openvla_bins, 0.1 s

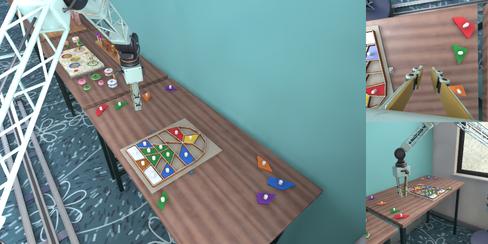R -246 -96 1295, 1 76 65, -36 -60 71, 29. Base. Camera 863, 0 -75 -66

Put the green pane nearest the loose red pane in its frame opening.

113 121 137 128 128 128 43 128 128 128
